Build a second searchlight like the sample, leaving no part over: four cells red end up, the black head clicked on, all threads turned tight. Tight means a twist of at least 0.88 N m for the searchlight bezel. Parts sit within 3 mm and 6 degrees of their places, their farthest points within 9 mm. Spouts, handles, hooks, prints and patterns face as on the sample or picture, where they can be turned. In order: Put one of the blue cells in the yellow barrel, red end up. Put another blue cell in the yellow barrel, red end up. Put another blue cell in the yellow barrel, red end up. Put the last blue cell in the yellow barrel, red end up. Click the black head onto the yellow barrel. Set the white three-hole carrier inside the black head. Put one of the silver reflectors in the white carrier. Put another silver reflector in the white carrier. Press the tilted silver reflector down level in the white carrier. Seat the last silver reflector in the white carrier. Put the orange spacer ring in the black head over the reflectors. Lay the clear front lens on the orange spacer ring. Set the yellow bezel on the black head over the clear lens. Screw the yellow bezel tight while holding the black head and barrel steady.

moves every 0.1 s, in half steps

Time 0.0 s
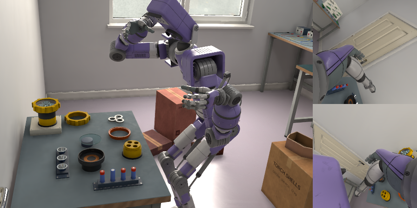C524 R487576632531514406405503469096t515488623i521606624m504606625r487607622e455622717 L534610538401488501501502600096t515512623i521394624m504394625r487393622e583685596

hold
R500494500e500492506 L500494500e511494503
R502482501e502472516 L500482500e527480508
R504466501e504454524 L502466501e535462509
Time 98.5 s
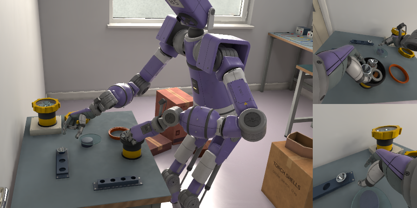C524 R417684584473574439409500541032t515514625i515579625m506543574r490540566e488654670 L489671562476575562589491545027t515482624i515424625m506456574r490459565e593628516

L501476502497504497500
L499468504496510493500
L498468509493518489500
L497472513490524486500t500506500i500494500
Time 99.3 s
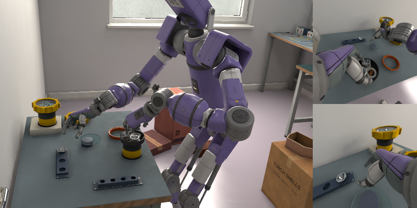C524 R417684584473574439409500541032t515514625i515579625m506543574r490540566e488654670 L490661566507583555595478521039t515490624i515416625m506456574r490459566e578625512

L496484516489528482500
L497488513490522486500
L498492509494514491500
L499494504497508495500
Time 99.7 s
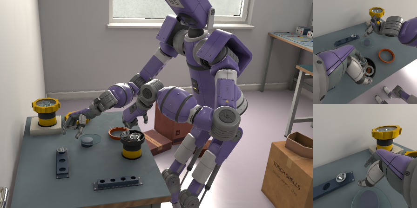C524 R417684584473574439409500541032t515514625i515579625m506543574r490540566e488654670 L490659568524585547595470507039t515490624i515416625m506456574r490459566e567626512

L501498502
hold
hold
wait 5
L500510500
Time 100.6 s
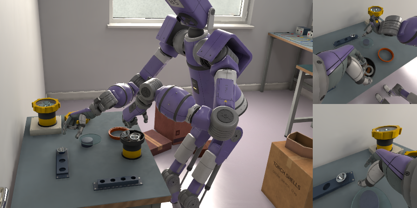C524 R417684584473574439409500541032t515514625i515579625m506543574r490540566e488654670 L490658568525585546595469506039t515490624i515416625m506456574r490459566e566626512

L499520498
L502524499
L502520499
L502516499
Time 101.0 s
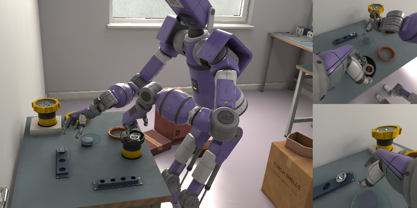C524 R417684584473574439409500541032t515514625i515579625m506543574r490540566e488654670 L491663568525585546595468506039t515490624i515416625m506456574r490459566e568627513

L502512501
L504510501t500500501
L507514502i500499501
L507516502i499498501
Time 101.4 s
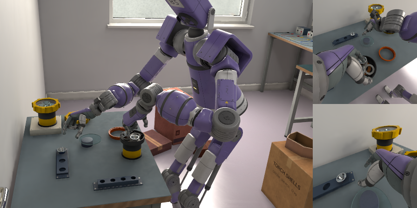C524 R417684584473574439409500541032t515514625i515579625m506543574r490540566e488654670 L490663568524586546595470506038t515491624i516418625m506456574r490459566e568627513

L509516502
L502508501
hold
L500496500
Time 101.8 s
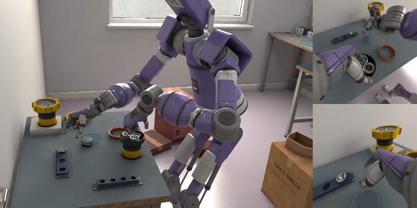C524 R417684584473574439409500541032t515514625i515579625m506543574r490540566e488654670 L491665569525585546595469506039t515490625i515416626m506456574r490459566e569628513

L500486500
L500470500
L500456500
L500458500
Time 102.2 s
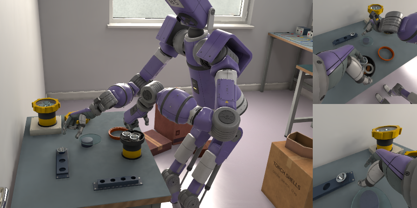C524 R417684584473574439409500541032t515514625i515579625m506543574r490540566e488654670 L492661569525585546595469506040t515490625i515415626m506456574r490459566e568626512

L500468500
L500482500
hold
hold
hold
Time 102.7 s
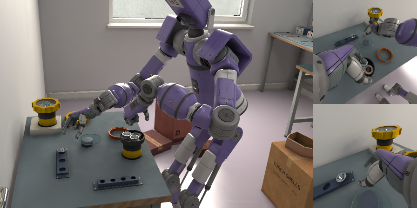C524 R417684584473574439409500541032t515514625i515579625m506543574r490540566e488654670 L491655568525585546595469506040t515490625i515415626m506456574r490459566e567625512

hold
R500496492 L492506494499500502500t500497500i501502500m500500499
R497490480500502500500e491492482 L480512487495500505500t500501500i501500500m501500500
R496488460500504500500 L464522472489502507500t500497500i501502500m500500499
R494490444500504500500 L446530458484502510500t500502500i500499500m500500501
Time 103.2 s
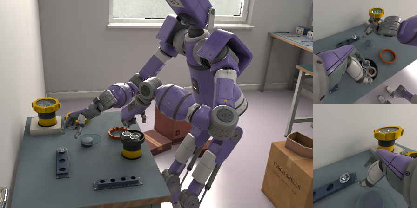C524 R417682581472574439409500541032t515514625i515579625m506543574r490540566e487653666 L489657566523587544595471507038t515490625i515416626m507456574r490459566e565625512

R494500436502504499500 L431540450481502515500
R492506436502504501500 L423544441478504518500
R496512452500504500500 L420546438476504519500e468508512
R499512471 L418548439476504519500e466508513
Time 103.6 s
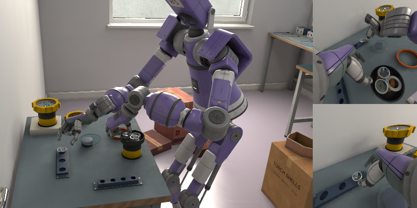C524 R416683567470574440410500544032t515514625i515579625m506543574r490540566e487651652 L472667553514595529598483508040t515491625i515416626m506456575r490459566e559628515

R499506488500502500500 L416548439476502521500
L420548440476502519500
L428542444478502518500
L436538453479502516500
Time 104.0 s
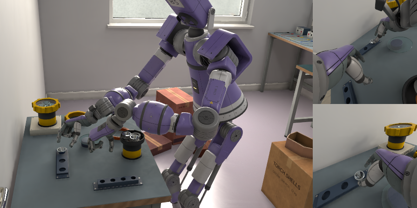C524 R415684566470575440411500545032t515514625i515579625m506543574r490540566e487650650 L455677540503599513600497507040t515491625i515415626m506456575r490459566e551631519

L454528466485502512500
L472516480492502508500
L487506491
hold
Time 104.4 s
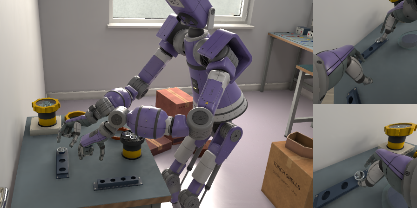C524 R415684566470574440411500545032t515514625i515579625m506543574r490540566e487650650 L448681535497600506600503506040t515491625i515415626m506456575r490459566e548632521

L500500500498500501500
hold
hold
R498504499
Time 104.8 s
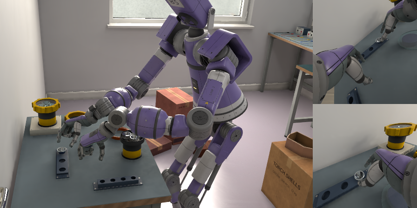C524 R415684566470574440411500545032t515514625i515579625m506543574r490540566e487650650 L448681534497600505600503506040t515491625i515415626m506456575r490459566e548632521

R497508495
R493512489
R492518486
R492520484
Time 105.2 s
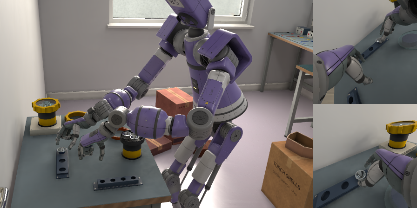C524 R414686564470575440411500545032t515514625i515579625m506543574r490540566e487650648 L448681534497600505600503506040t515491625i515415626m506456575r490459566e548632521

R492518486t500503500i500497500
R494512491t500505500i500495500
R497508495t500505500
R499502496t500505500i500495500
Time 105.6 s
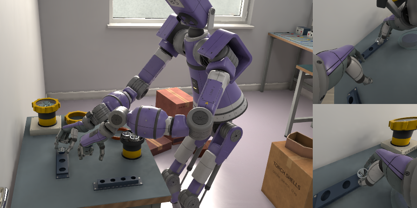C524 R413689562470575440411500545026t515518625i515575625m506543574r490540566e487648644 L448681534497600505600503506040t515491625i515415626m506456575r490459566e548632521

R499500498t500505500i500495500
Ri500495500
Rt500505500i500495500
Rt500503499i500497499
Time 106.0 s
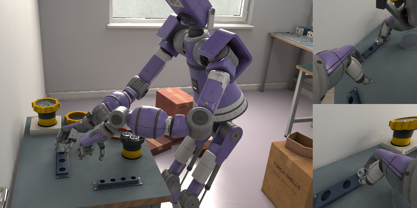C524 R413689561470574440411500545021t515521625i515572626m507543574r490540566e487648644 L448681534497600505600503506040t515491625i515415626m506456575r490459566e548632521

Rt500504499i500496499m500500497r500500498
Rt500506499i500494499r500500497
Rm500500497 Lt500506500i500492498m500499504r500500501
Rm500500497r500500497 Lt500517499i501477494m499490521r499499516
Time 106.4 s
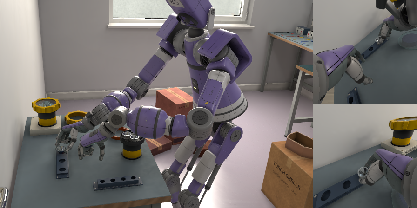C524 R413689561470574440411500545019t515523624i515570625m507543571r490540563e487648644 L448681534497600505600503506042t515492625i515414626m506456575r490459566e548632521

Lt500534491i504466488m497456539r497475542
Lt501538484i505467486m498423531r496439547
Lt502529484i503480490m499423512r498412522
Lt498515488i502491494
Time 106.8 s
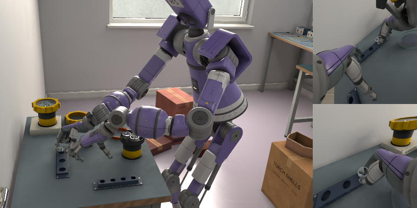C524 R413689561470574440411500545019t515523625i515570625m507543569r490540561e487648644 L448681534497600505600503506096t516531613i520377612m504388615r486406617e548632521

Lt499505494i501493495m500481493
Lt499502497r501490494
Lt500496503i501501502m500503503r500503503
R500494500 Lt500490508i501509508m500510508r500510508
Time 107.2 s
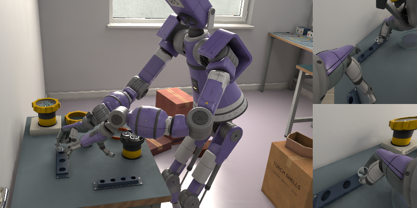C524 R413689561470574440411500545019t515523625i515570625m507543569r490540561e487648644 L448681534497600505600503506096t515536607i521371608m504370609r487371606e548632521

R502484499 Lt500488509i500512510m500513510r500512510
R504468501e493498512 Lt500490508i500513509m500513509r500512509
R511452503e492500517 Lt500493505i500513508m500512508r500512508
R526436504498500501500e495504520 Li500507504m500505503r500506504
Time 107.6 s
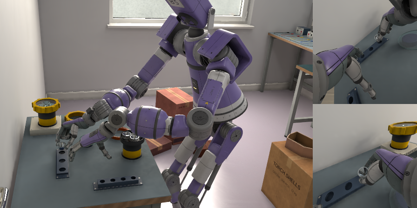C524 R414683562470574440411500545019t515523625i515570625m507543569r490540561e486648646 L448681534497600505600503506096t515523617i521386620m504385621r487386618e548632521

R541426506 Lt500496502i500505503m500505503r500505502
R558424508 Lt500496502
R571432511 Lt500495502i500501500m500501500
R582442512e516516514 Lt500500499i500504501m500502501
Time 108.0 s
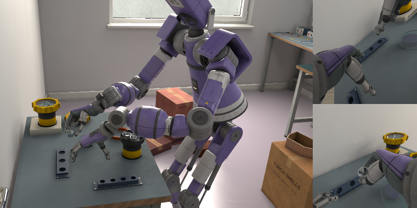C524 R425668564470574440411500545019t515523625i515570625m507543569r490540561e488651650 L448681534497600505600503506096t515518620i521391622m504390623r487391620e548632521

R590450514e520516513 Lt500499500i500501500
R595462515e527518508 Lt500499500m500500501
R599472514e532522504 Lt500496502
R602480513e536522503 Lm500500499
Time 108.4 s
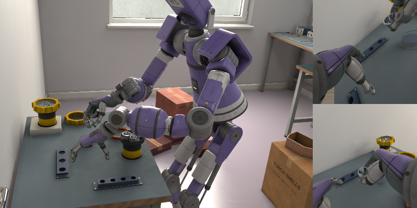C524 R442659567470574440411500545019t515523625i515570625m507543569r490540561e493655653 L448681534497600505600503506096t515516620i521392622m504391624r487391620e548632521

R602488513e540522502
R607496514e544522503 Li500501501m500501500
R605506514e546522503
R603512515e549522504
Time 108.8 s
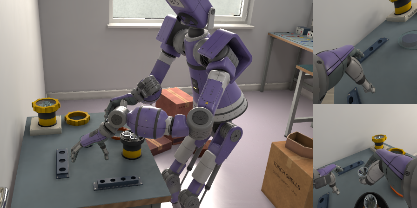C524 R467657570469574440411500545019t515523625i515570625m507543569r490540561e501659653 L448681534497600505600503506096t515514621i521392623m504391624r487391620e548632521

R603520515e550522508 Lt500501500i500499499
R592526513e546518511 Lt500499500i500501500
R575528510
R553524507 Lt500498501
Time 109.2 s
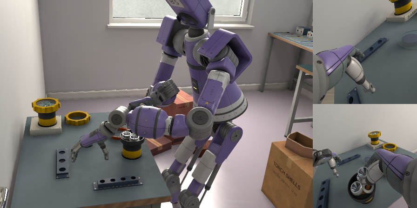C524 R484661573469574440411500545019t515523625i515570625m507543569r490540561e511663656 L448681534497600505600503506096t515513621i521393623m504391624r487391620e548632521

R532516504e533510508
R515508502
hold
Lt500503499i500498499
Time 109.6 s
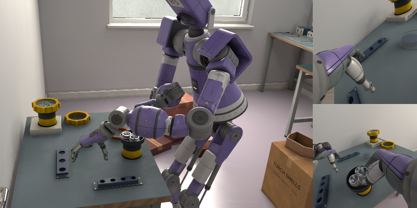C524 R490664574470574440411500545019t515523625i515570625m507543569r490540561e516664657 L448681534497600505600503506096t515512622i521394623m504391624r487391620e548632521

hold
hold
Re508502500 Li500499500
R499502498
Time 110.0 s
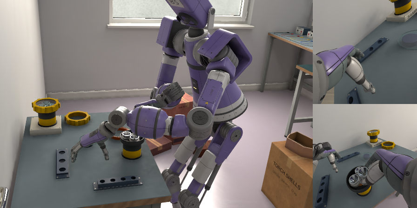C524 R490664574470574440411500545019t515523625i515570625m507543569r490540561e516665657 L448681535497600505600503506096t515515621i521392622m504391624r487391620e548632521

R501504498e519504501
R499508498e522504505
R500518500e517504508
R500526500
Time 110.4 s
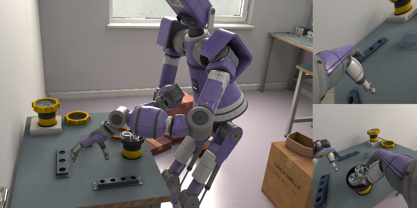C524 R490667574470574440411500545019t515523625i515570625m507543569r490540561e520665658 L448681534497600505600503506096t515515621i521392623m504391624r487391620e548632521

R500528500
R500524500
R500518500
R500510500t499505499i501495499r500501499
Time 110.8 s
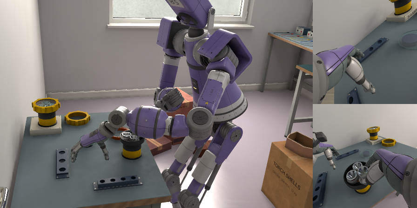C524 R490672574470574440411500545015t515525624i515568625m507543569r490540561e521666660 L448681534497600505600503506096t515515621i521392623m504391624r487391620e548632521

hold
Rt500503500m500501499
Rt501502500i500498500
hold
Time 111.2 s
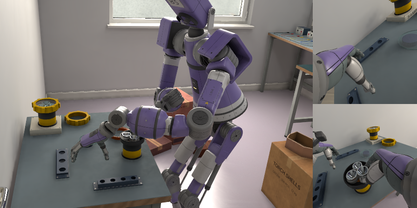C524 R490672574470574440411500545013t515527624i516566625m507544568r490541560e521666660 L448681534497600505600503506096t515515621i521392623m504391624r487391620e548632521

Rt501503500i500497500
Rt501503499
Ri500496499
Rt500504499
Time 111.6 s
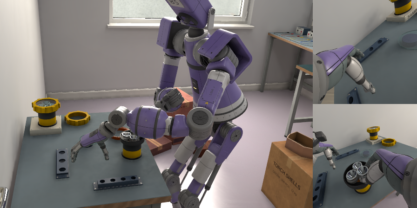C524 R490672574470574440411500545013t515528624i515566625m507544568r490541560e521666660 L448681534497600505600503506096t515515621i521392623m504391624r487391620e548632521

hold
hold
R501500502
hold
R501500502
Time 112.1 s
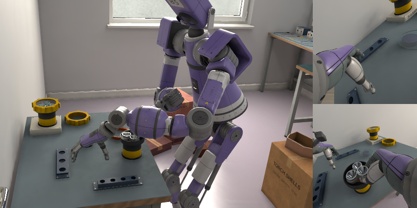C524 R490672574470574440411500545012t515528624i515566625m507544568r490541560e521666660 L448681534497600505600503506096t515515621i521392623m504391624r487391620e548632521

R501500502
hold
R499500502
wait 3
Rt500501500i500498500
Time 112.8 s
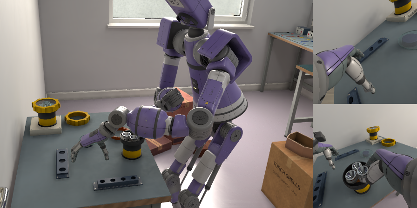C524 R490672574470574440411500545012t515528624i515566625m507544568r490541560e521666661 L448681534497600505600503506096t515515621i521392623m504391624r487391620e548632521

Rt500499500i500500501
Ri500501500
Rt500498500i500502500
Rt500498500i500503500
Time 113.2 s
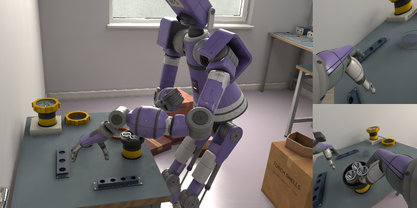C524 R490672574470574440411500545014t515526624i515567625m507544568r490541560e521666661 L448681534497600505600503506096t515515621i521392623m504391624r487391620e548632521

Rt500497500i500504500
Rt500492500i500510500m500500502r500499502
Ri499511500m500499504r500499504
Ri499506500m500499505r500499505
